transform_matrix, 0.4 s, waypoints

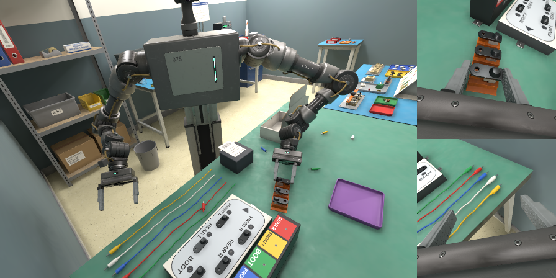R 439 -338 97, 84 7 -53, 9 -100 0, 110. L 390 288 46, 76 -41 -50, -47 -88 0, 53. Base. Camera 946 -2 645, -84 2 -54, 9 99 -11
right matrix: 0.529 0.087 0.844 0.439 0.048 -0.996 0.072 -0.338 0.848 0.002 -0.531 0.097; gripper: 0.110
left matrix: 0.440 -0.474 0.763 0.390 -0.233 -0.880 -0.413 0.288 0.867 0.004 -0.498 0.046; gripper: 0.053
base: 0.000 0.000 0.000

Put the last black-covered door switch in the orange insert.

right matrix: 0.527 0.096 0.844 0.439 0.052 -0.995 0.081 -0.338 0.848 0.001 -0.530 0.097
left matrix: 0.446 -0.466 0.764 0.389 -0.238 -0.885 -0.401 0.288 0.863 -0.003 -0.505 0.037; gripper: 0.046
